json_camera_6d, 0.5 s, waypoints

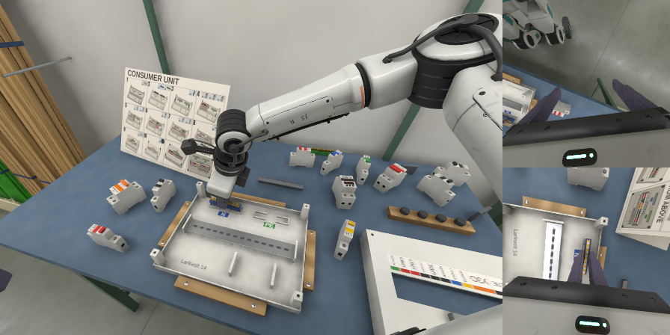R -75 92 552, -17 59 79, 28 -73 62, 13. L -425 174 269, 0 75 67, -95 20 -23, 128. Base. Camera 472, 0 -75 -67
{"right": {"position": [-0.075, 0.092, 0.552], "rotation": [-0.944, -0.329, 0.039, 0.281, -0.734, 0.618], "gripper": 0.013}, "left": {"position": [-0.425, 0.174, 0.269], "rotation": [0.303, 0.634, -0.711, -0.953, 0.202, -0.226], "gripper": 0.128}, "base": [0.000, 0.000, 0.000]}

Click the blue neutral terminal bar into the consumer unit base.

{"right": {"position": [-0.074, 0.097, 0.556], "rotation": [-0.944, -0.320, 0.074, 0.277, -0.655, 0.703], "gripper": 0.000}, "left": {"position": [-0.425, 0.174, 0.269], "rotation": [0.303, 0.634, -0.711, -0.953, 0.202, -0.226], "gripper": 0.128}, "base": [0.000, 0.000, 0.000]}
